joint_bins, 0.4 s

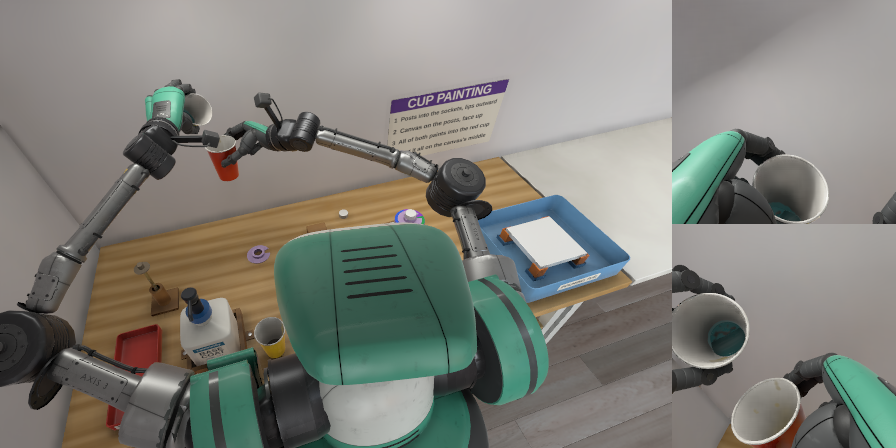R joints 116 18 -82 78 81 -39 91, 627 156 362, 1 87 -50, 100 0 1, 53, tips 15 11 124, 23 80 125, 6 79 125, -10 43 55, -22 42 51. L joints 137 60 -99 102 49 -36 63, 665 202 457, 76 -21 -61, -61 6 -79, 52, tips 15 -12 124, 24 -79 125, 6 -79 125, -10 -43 56, -22 -42 51. Torso joints 179. Base. Camera -125 97 848, 67 -18 -72, -29 -96 -3

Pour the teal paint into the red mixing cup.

128 128 128 128 128 128 128 101 129 128 128 128 128 128 128 128 128 128 128 128 128 128 128 113 136 136 151 44 134 140 98 128 128 128 128 128 128 128 128 128 128 128 128 128 128 128 128 128 128 128
